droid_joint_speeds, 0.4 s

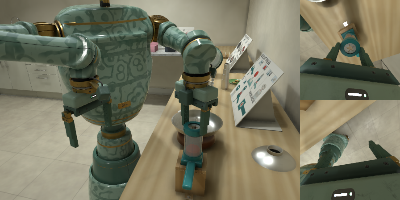R joints 112 52 -109 125 -115 95 20, 389 -218 1018, 0 -1 -100, 37 -93 1, 110. L joints 78 6 -62 74 117 -138 -157, 526 25 1013, 0 1 -100, 100 2 0, 58. Torso joints 351. Base. Camera 899 -362 1318, -77 50 -39, 56 83 -4

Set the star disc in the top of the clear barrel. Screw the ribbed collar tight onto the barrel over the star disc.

[0.00, 0.00, 0.00, 0.00, 0.00, 0.00, 0.00, 0.00, -0.24, -0.15, 0.41, 0.02, 0.00, -0.56, -0.59, 0.55, 0.000, 0.000, 0.000, 0.000]
